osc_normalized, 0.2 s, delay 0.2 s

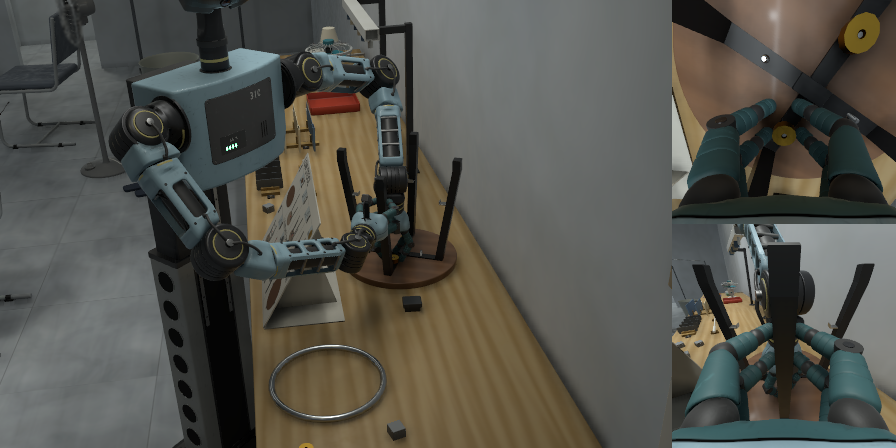R 300 249 219, -31 95 0, 95 31 1, 15, tips 19 -15 131, 19 16 130, -19 16 130, -19 -15 130. L 260 339 42, -8 6 -100, 64 77 0, 15, tips 19 15 131, 19 -16 131, -19 -20 132, -19 20 132. Base. Camera 1266 -1073 1025, -57 68 -46, 78 62 -5

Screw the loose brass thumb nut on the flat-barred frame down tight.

[0.000, 0.000, 0.000, 0.000, 0.000, 0.000, 1.00, 0.000, 0.000, 0.000, 0.000, 0.007, 0.004, 0.000, 0.000, 0.000, 0.000, 0.000, 0.000, 0.020, 0.021, 0.001, 0.000, 0.000, -0.426, 1.00, 0.000, -0.129, -0.085, 0.000, 0.189, -0.142, 0.000, 0.218, -0.136, 0.000, -0.216, -0.142, 0.000, 0.000, 0.000]
